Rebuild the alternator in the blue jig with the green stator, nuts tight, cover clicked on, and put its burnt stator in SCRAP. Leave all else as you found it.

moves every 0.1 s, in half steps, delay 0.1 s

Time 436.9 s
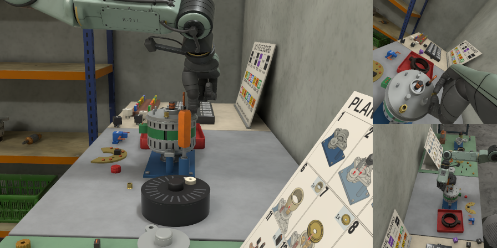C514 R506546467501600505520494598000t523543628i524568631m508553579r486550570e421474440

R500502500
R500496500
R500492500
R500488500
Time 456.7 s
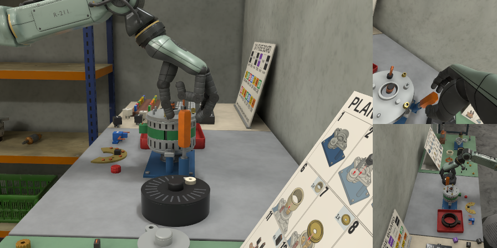C514 R500540440500600500600500492045t519524649i531588650m508588650r487549580e385494444

R500536500
R500522500
R498510500
hold
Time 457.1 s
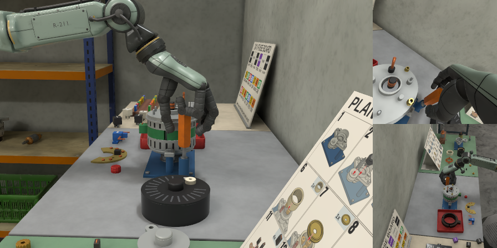C514 R500547440500600500600500492045t519524649i531588650m508588650r487549580e384494444

hold
Rt500502500i500499500m500499500
Rt500506500i500496500m500495500
Rt500509500i500492500m500492500
Rt500510500i500490500m500490500
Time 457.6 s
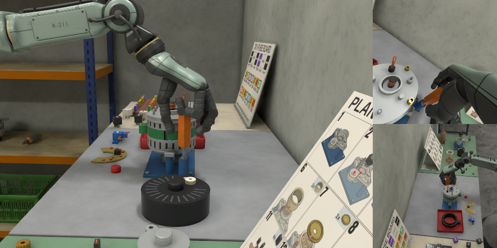C514 R500547440500600500600500492041t519527649i531587650m508587650r487549580e384494444

Rt500510500i500489500m500490500
Rt500502499i500499500m500499500
Rt501509497i499497499m500497498r500500498
Rt502519493i499493497m499493496r500500496
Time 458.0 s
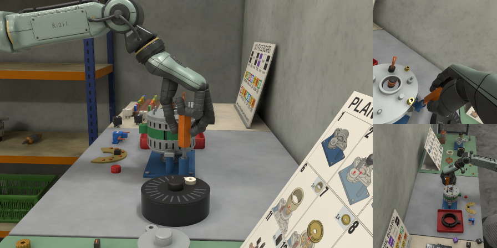C514 R500547440500600500600500492024t519535649i531577650m508577650r487549580e384494444

Rt502523493i499489497m499489496
Rt502521493i499489497r500500496
Rt502521493i498488496m500489496r500500497
Rr500500497
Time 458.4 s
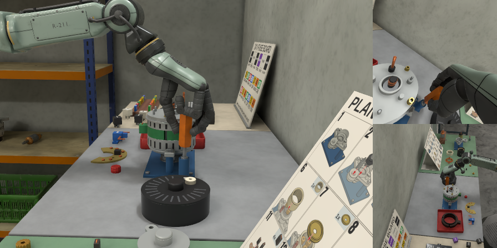C514 R500547440500600500600500492020t520538648i531578650m508577649r487549575e384494444

Rr500501497
R500496500i498489497r500501497
R500486500
R500472500r500501497
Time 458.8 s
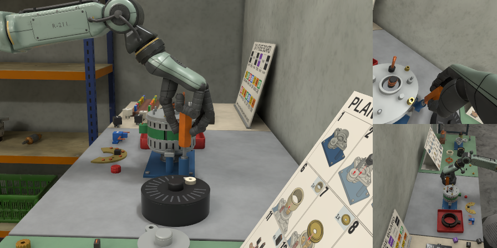C514 R500547440500600500600500492020t520538648i531577649m508577649r487549571e384494444

R500458500
R500446500
R500444502500502500500r500501499
R497446507500504500500
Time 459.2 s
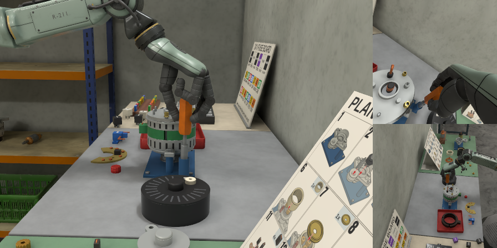C514 R500539440500600500600500492020t520538648i530577650m508577649r487550568e384494444

R486438518500508500500
R478428528500514502500
R475422536500518502500
R474420538500518500500
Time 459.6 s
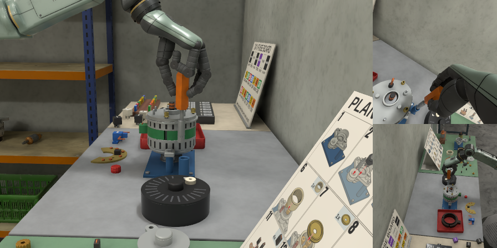C514 R497525443500600500599500485020t520538648i530577650m508577649r486551568e385494446

R472438537500516500500
R473458536500514502500
R478478528500510502500
R486492520500506502500
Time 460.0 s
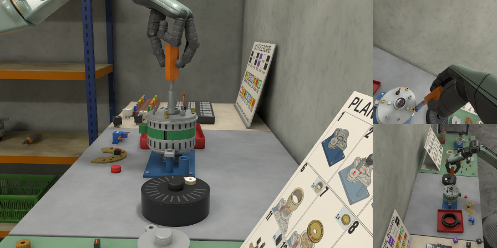C514 R491511451501600500596499473020t520538648i530577650m508577649r486551568e385494449

R494500511
hold
hold
hold
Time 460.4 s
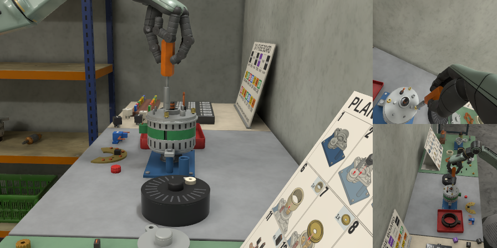C514 R489510454500600500595500470020t520538648i530577650m508577649r486551568e384494450

Rt501521493i499488496
hold
hold
R498504500
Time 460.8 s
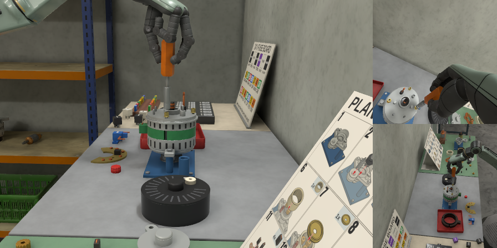C514 R490510454500600500595500470020t519538648i531577649m508577649r486551568e384494450

R498508500
R500510502
R500510502
R498508500
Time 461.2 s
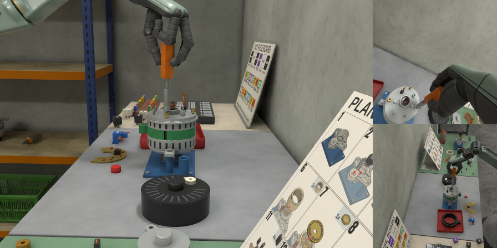C514 R489512454500600500595500470020t519538648i531577649m508577649r486551568e384494450

R498506500500498500500
R500504500500484500500
R500502500500470500500
R500502500500464500500
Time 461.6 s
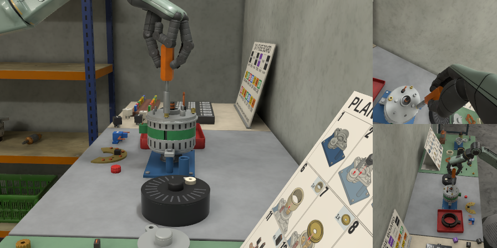C514 R489513454500600500597500475020t519538648i531577649m508577649r486551568e383495449

R500502500502464500500
R500500500502464500500
R500498500500466498500
R500498500500480498500
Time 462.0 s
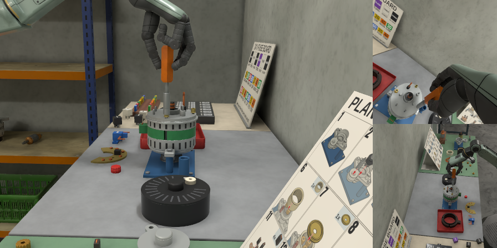C514 R489514454500600500600500503020t519538648i531577649m508577649r486551568e382495447

hold
hold
R502502500500514500500t502520494i498489497
R502506498500532500500t501518494i498490497m500491496
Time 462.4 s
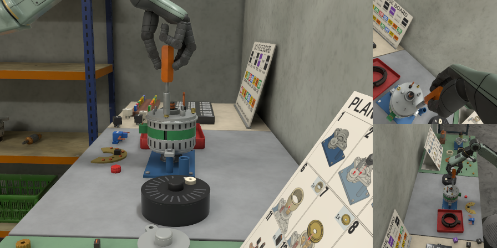C514 R489514454500600500599500511020t520538648i531577649m508577649r486551568e382495446

R500506500500550500500t501517495m500491497
R500502500500564500500t501516495i498491497m500492497
R500500500500572500500t502515496
R502500500500574500500t501512497i499493498m500493498
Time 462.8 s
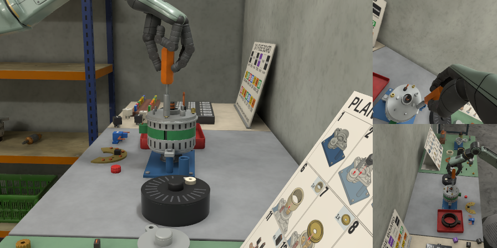C514 R489515454500600500597500476020t519538648i531577649m508577649r486551568e382495449

R502500500498574500500t501505499i500497499m500497499
R500500500498574502500t500501500i500501500m500501500
R500500502500574502500t500500499
R502500502500570500500t500500499i500501500m500501500
